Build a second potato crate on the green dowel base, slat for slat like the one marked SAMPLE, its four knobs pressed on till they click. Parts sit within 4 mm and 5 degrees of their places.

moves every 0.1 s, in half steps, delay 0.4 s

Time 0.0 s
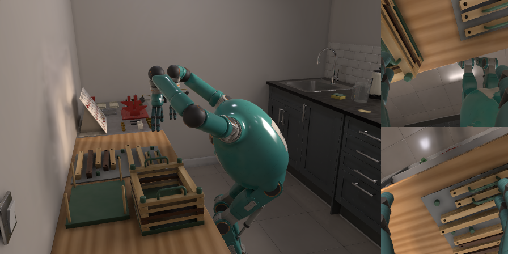C518 R477626705499600500489500401126t500425646i512574647m488574647e489585778 L463618627501600499511500599126t500575645i512426647m488426647e504595576

hold
R500494500e490508495 L500494500
R502480500e479516492 L502480500e502484500
R502464500500500502500e475512488 L502464500500500502500e504468500
R502450500e479500484 L502450500e504458502
R500444500500500502500e485490483 L502444500e504452504
R500452500e491484485 L502450500e504454502
R500456500e497478488 L500454500e504456502
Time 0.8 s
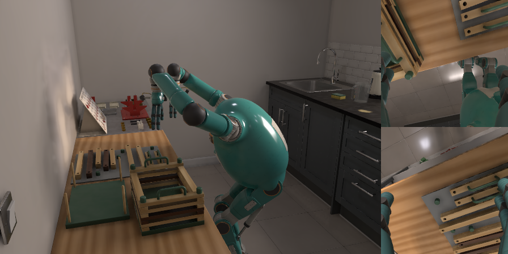C518 R478623705499600500489500401126t500425646i512574647m488574647e487587777 L463615627500600499511501599126t500575645i512426647m488426647e504593576

R500458500e499476490 L500458500e504458502
R500462500e499480490 L500462500e502462500
R498472500e499484492 L498474500e502464498
R496490500500500498500e496498494 L494492500500500498500e502478498
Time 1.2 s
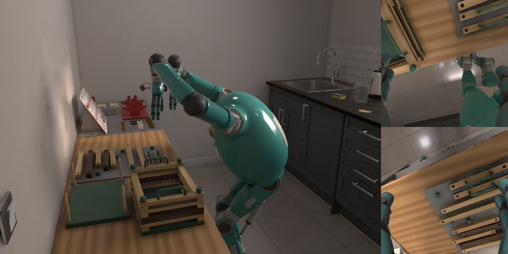C518 R478612705498600500489499401126t500425646i512574647m488574647e484585774 L463604627500600500511501599126t500575645i512426647m488426647e505583577

R496504500
L498504500
hold
hold
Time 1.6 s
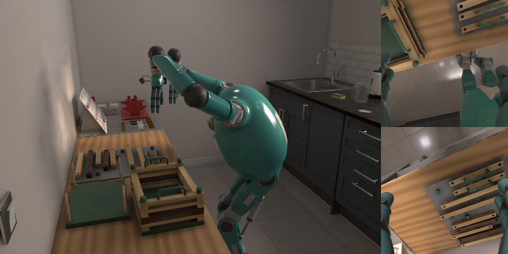C518 R478604705499600500489499401126t500425646i512574647m488574647e483580772 L463596627500600499511501599126t500575645i512426647m488426647e506574577

R509504519500516500500t500501500i500499500m500499500e516480529
R517510539500532500500t500510500i500490500m500490500e530466554
R520512548500538500500t500512500i500488500m500488500e539460563
R520512548500536498500t500511500i500489500m500489500e545458562
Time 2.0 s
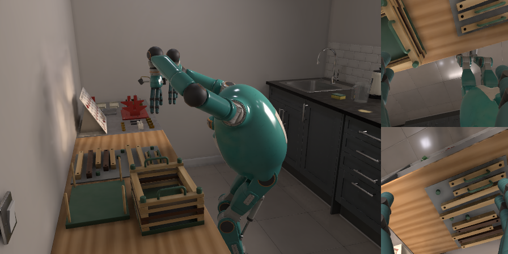C518 R477605705500600500489500401126t500425646i512574647m488574647e483581772 L463597627501600500511500599126t500575645i512426647m488426647e506573577

R520510546500536500500t500508499i500490499m500490499e549458560
R520512546500538500500t500506500i500489500m500489500e544474556
R520512546500538498500t500506500i500489500m500489500e536490551
R520514546500538498500t500506500i500488500m500488500
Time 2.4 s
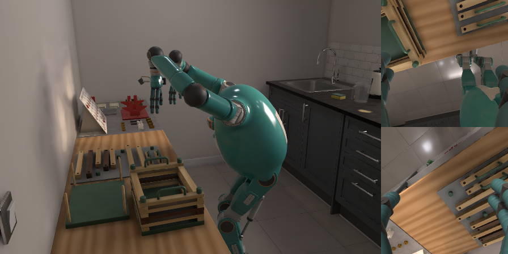C518 R480608713499600500467500406111t500435646i512563647m488563647e488576782 L463597627500600500511500599126t500575645i512426647m488426647e506573577

R518512546500536500500t500507500i500489500m500489500
R518512546500536500500t500508500i500489500m500489500
R520512546500538500500t500508500i500488500m500488500
R520512546500538500500t500509500i500488500m500488500
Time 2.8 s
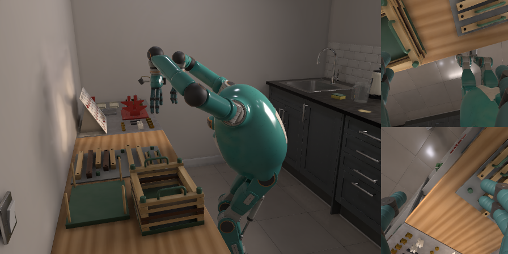C518 R485610723500600500442500418091t500443646i512551647m488551647e497570794 L463597627501600500511500599126t500575645i512426647m488426647e506573577

R520512546500536498500t500509500i500488500m500488500
R518512546502536498500t500509500i500489500m500489500
R518512546502538500500t500511500i500494500m500494500
R520512546500538500500t500512500i500495500m500495500
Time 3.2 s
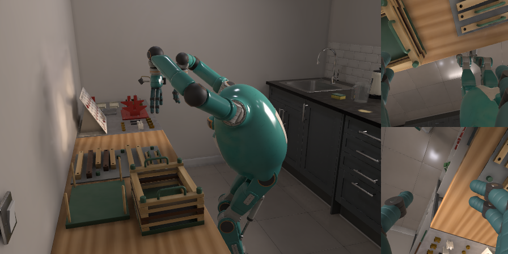C518 R489613733499600500421499438068t500452646i512537647m488537647e505571804 L463597627500600500511500599126t500575645i512426647m488426647e506573577

R520512546500536500500t500512500i500498500m500498500
R518512546500536500500t500503499i500495499m500495499
R519512544500536498500t500510497i500490497m500490497
R521512544500538498500t500504499i500498499m500498499
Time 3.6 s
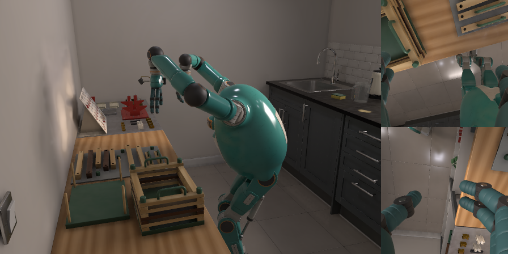C518 R493616743499600500407500463045t500464646i512526647m488526647e513572813 L463597627500600500511500599126t500575645i512426647m488426647e506573577

R520512546502538500500t500509498i500496499m500496499
R518512546502536500500t500499501i500506501m500506501
R518512546500536500500i500505501m500505501
R518514546500538500500
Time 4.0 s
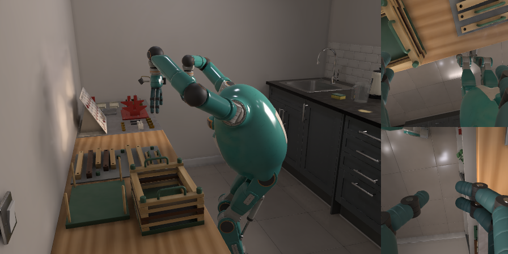C518 R496618752500600500401500486033t500472645i512522646m488522646e524575821 L463597627500600500511500599126t500575645i512426647m488426647e506573577

R519512544500538500500i500502501m500502501
R521512544502536498500
R520512546502536498500
R518512546500538500500
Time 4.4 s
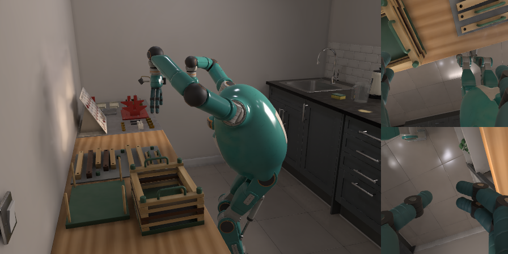C518 R501621762500600500401500514029t500476645i512522646m488522646e536578827 L463597627500600500511500599126t500575645i512426647m488426647e506573577

R519512544500538500500
R519512544500536500500
R519512544502536500500
R518512546502536500500
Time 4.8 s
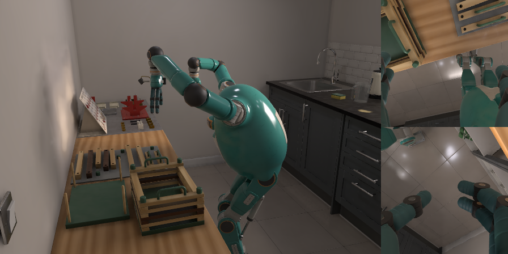C518 R505624773500600500411500545033t500475645i512525647m488525647e549582831 L463597627500600500511500599126t500575645i512426647m488426647e506573577

R518512546500536500500
R517512541500536500500e552518498
R510506525500522500500
R503502508
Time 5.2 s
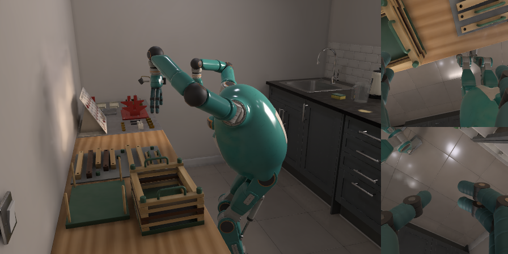C518 R509627783500600500426500568033t500475645i512525647m488525647e562585832 L463597627500600500511500599126t500575645i512426647m488426647e506573577

hold
R500500500502500500500
hold
hold
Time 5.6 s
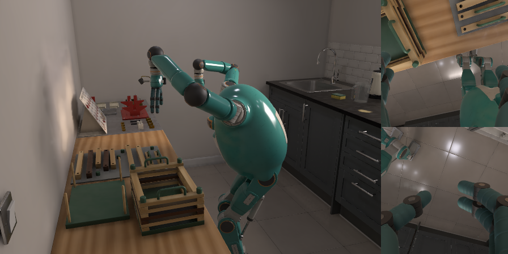C518 R512629791500600499442501581033t500475645i512525647m488525647e573588832 L463597627500600500511500599126t500575645i512426647m488426647e506573577

hold
B500500504
B501499512
B502498521
B502497529
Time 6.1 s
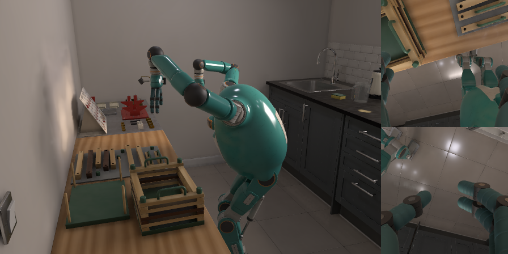C518 R512629791500600500442500581033t500475645i512525647m488525647e573588832 L463597627500600500511500599126t500575645i512426647m488426647e506573577

B503496537
B504496544
B504496551
B505495558
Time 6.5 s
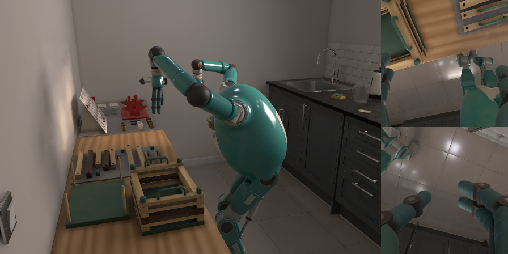C518 R510629790500600500440500580033t500475645i512525647m488525647e568588832 L464597625500600500509500600126t500575645i512426647m488426647e509573575

B505494564
R500500500 B506494569
B506493573
B506493576
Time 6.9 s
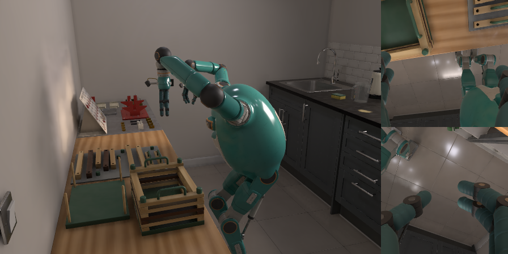C518 R496629782500600500429500571033t500475645i512525647m488525647e549588832 L473597613500600500495500600126t500575645i512426647m488426647e524573570

B506493579
B507493581
B507493582
B507493582
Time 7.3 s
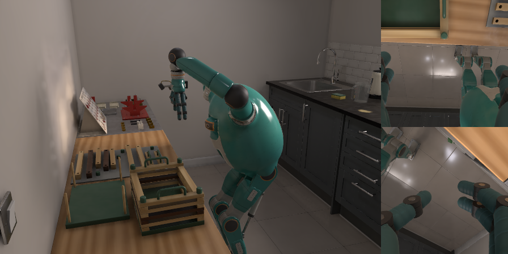C518 R477629768500600500416500555033t500475645i512525647m488525647e518588828 L490597598500600500474500597126t500575645i512426647m488426647e548573566

B507493581
B507493580
B506493577
B506493573
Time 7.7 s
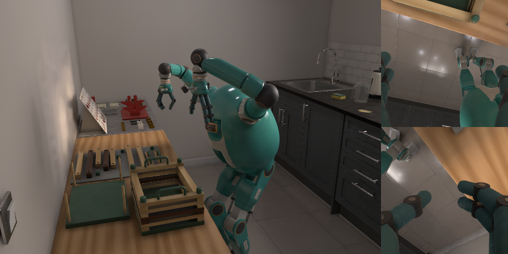C518 R459629746500600500405500533033t500475645i512525647m488525647e485588815 L513597584500600500451500587126t500575645i512426647m488426647e578573568

B506494568
B505495564
B505495558
B504495551
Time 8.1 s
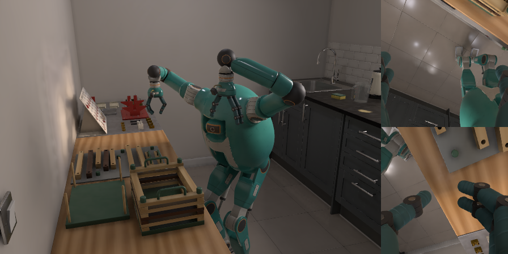C518 R447629721500600500400500509033t500475645i512525647m488525647e456588794 L539597577500600500432500573126t500575645i512426647m488426647e605573577

B503496544
B503497537
B502497529
B502498520
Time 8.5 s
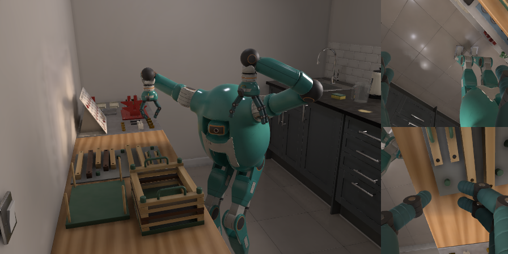C518 R443629699500600500401500489033t500475645i512525647m488525647e437588772 L560597576500600500419500558126t500575645i512426647m488426647e625573589

B501499512
hold
hold
hold
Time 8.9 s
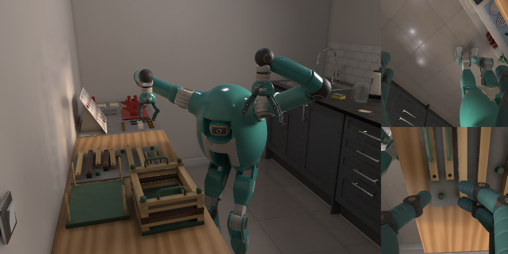C518 R442629686500600500403500478033t500475645i512525647m488525647e427588758 L573597577500600500413500549126t500575645i512426647m488426647e636573597

hold
R487518509
R474540520
R466560525500498502500
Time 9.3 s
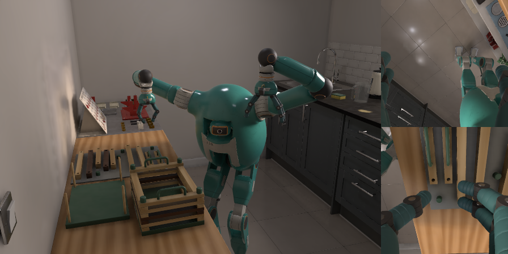C518 R442629684500600500403500476033t500475645i512525647m488525647e426588755 L575597577500600500412500547126t500575645i512426647m488426647e638573599

R464572527498498502500
R466576527e531510541
R468576526498500502500e526510528
R470572522
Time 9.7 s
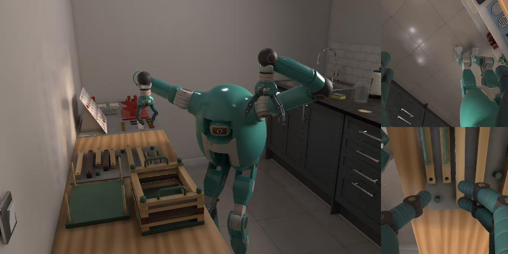C518 R439633686500600500403500476033t500475645i512525647m488525647e428589759 L575597577501600500412500547126t500575645i512426647m488426647e638573599

R472568520
R477560516498498502500
R483552513
R491530507
